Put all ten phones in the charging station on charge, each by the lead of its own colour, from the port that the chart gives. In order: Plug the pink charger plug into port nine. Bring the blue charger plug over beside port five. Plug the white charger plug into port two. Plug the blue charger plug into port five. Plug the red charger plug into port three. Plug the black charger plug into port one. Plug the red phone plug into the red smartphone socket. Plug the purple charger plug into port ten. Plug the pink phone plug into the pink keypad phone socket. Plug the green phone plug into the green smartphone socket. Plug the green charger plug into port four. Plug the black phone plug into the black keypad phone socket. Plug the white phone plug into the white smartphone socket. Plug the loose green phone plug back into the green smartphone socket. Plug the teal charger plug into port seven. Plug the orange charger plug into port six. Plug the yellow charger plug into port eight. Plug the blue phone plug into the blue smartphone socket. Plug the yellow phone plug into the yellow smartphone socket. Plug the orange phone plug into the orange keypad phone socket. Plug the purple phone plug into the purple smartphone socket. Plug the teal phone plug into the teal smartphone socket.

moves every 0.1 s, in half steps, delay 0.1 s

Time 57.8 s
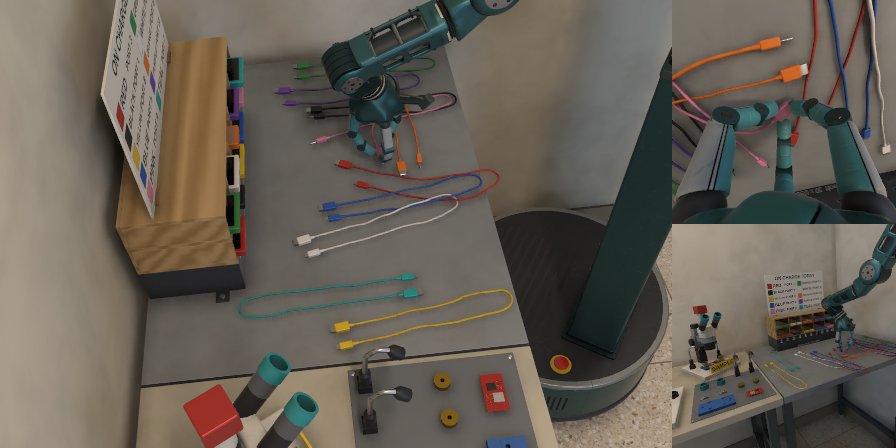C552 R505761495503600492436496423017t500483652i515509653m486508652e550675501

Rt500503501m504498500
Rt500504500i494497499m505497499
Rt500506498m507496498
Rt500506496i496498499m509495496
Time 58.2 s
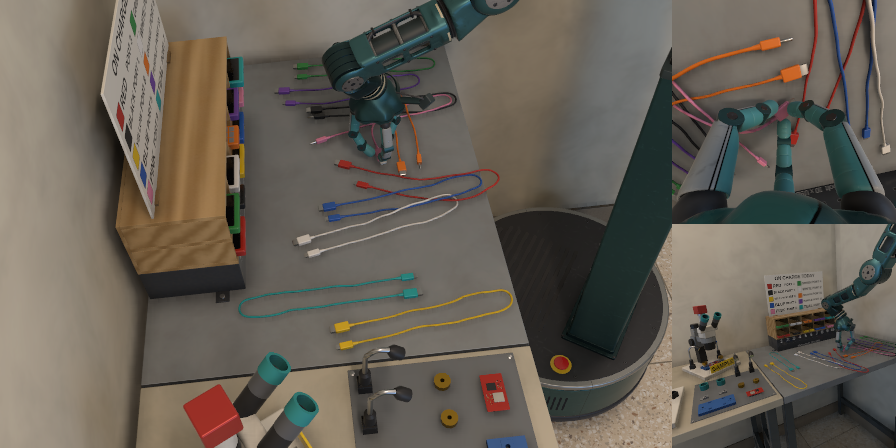C552 R505761495503600492436496423014t500483654i511507653m486508654e550675501

Rt500506495i494496498m509495495
hold
hold
Rt500501500i498499499m501499499
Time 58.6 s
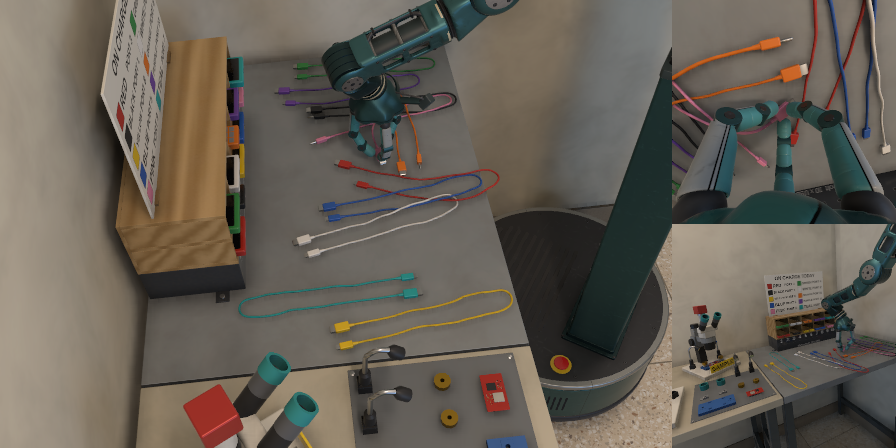C552 R505761495503600492436496423013t500483652i510506654m486508653e550675501

Rt500502501i497498498m503498498
Rt500503501i497498497m504498497
Rt500505499m506497496
Rt500507498i496498497m507496496
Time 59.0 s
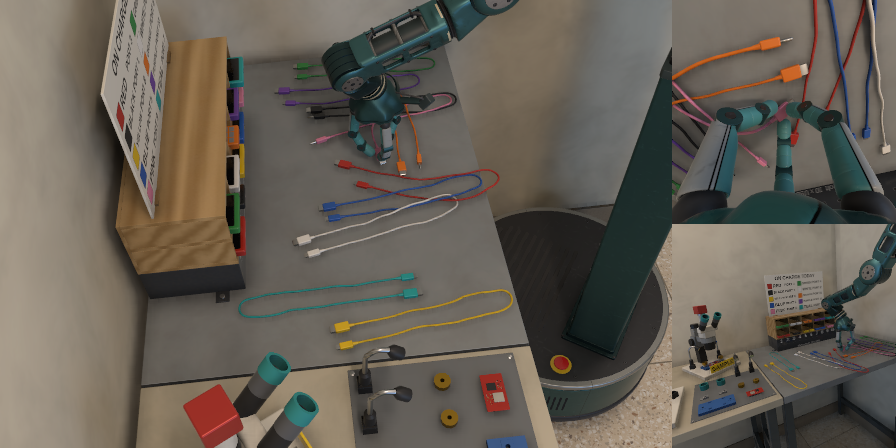C552 R505761495503600492436496423014t500482654i510506653m486508653e550675501

R498490501499500504500t500508496i494497497m509495496
R495470503497502512500t500508494i493496496m508495497
R491460504493506523500
R486460506488514536500
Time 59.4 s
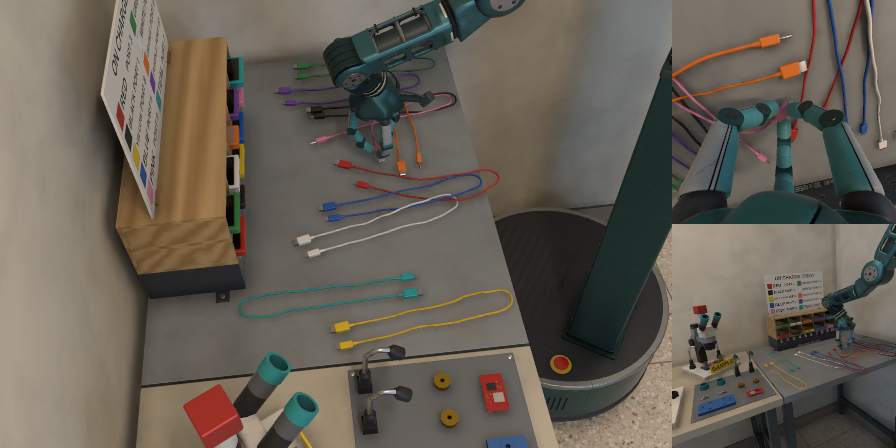C552 R504757495497600491436491424013t500484652i510506653m486508653e557679503

R472456511483526545500
R455448512479538546500t500500501i498499500m502499499
R440444514476548541500t500501502i497498500m503498499
R433446516474554534500i496498500m505497498
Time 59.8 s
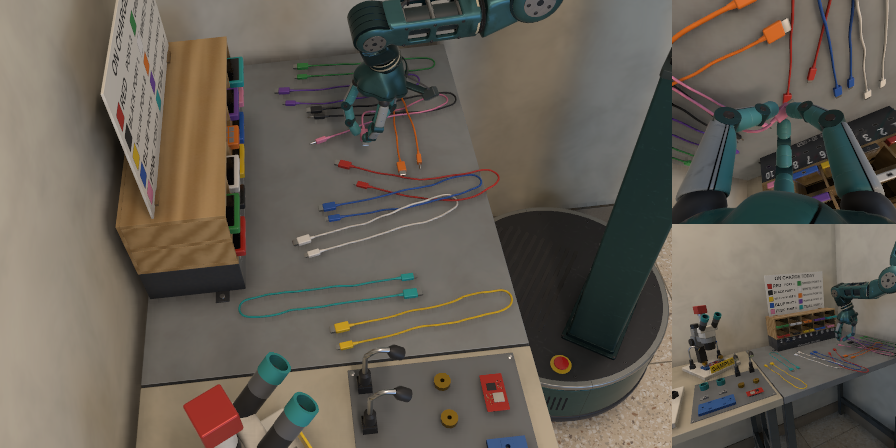C552 R496747497464592483428461442014t500482653i510506653m486508653e569684508

R433448516471556529500t500504501i495497499m507496497
R433448516468558526500t500506498i494497497m509495496
R435450515467558520500t500507496m509495496
R434450514464558517500t500506495i497498497m509495495
